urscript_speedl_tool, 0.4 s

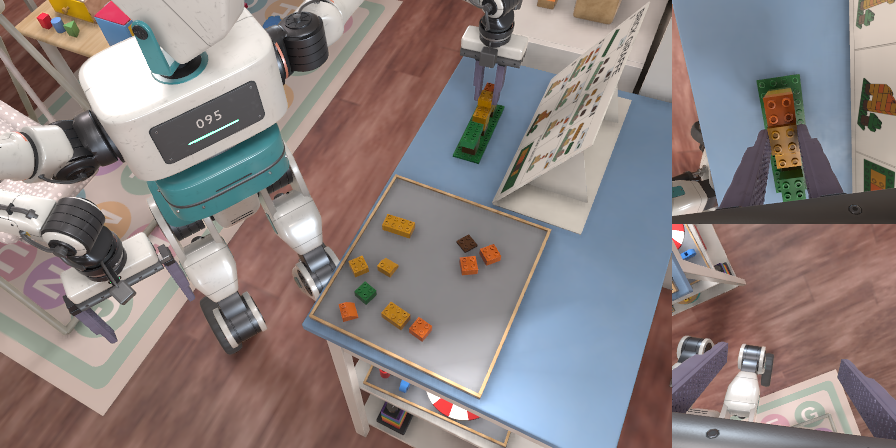R -405 839 415, 0 100 0, -86 0 -50, 128. L 239 980 993, 0 100 0, 90 0 -44, 30. Camera 1829, -9 82 56, 99 11 0

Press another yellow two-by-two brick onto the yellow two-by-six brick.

speedl(in_tool([0.000, 0.000, 0.000, 0.00, 0.00, 0.00]), a=5) # right
rq_move(0) # right
speedl(in_tool([0.000, -0.002, 0.024, 0.00, 0.00, 0.00]), a=5) # left
rq_move(255) # left
